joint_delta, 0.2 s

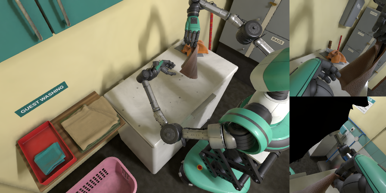R joints 119 7 -104 28 163 -116 -91, 505 -40 1216, -17 17 -97, -65 72 24, 0, tips 15 50 120, 21 59 126, 3 57 125, -13 50 122, -28 52 110. L joints 64 36 -39 75 119 -79 7, 528 80 1081, -58 -67 -46, -75 66 -3, 47, tips 15 -16 124, 21 -77 126, 4 -78 125, -12 -78 122, -28 -80 109. Torso joints 259. Base. Camera 69 690 1906, 44 -36 -83, -68 -73 -4

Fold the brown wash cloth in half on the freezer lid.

R499500501499498500499500t506529481i498473487m502489494r500500500 L499500500501500501500499t500501500i500499500m500499500r500499500l500499500 B500500500
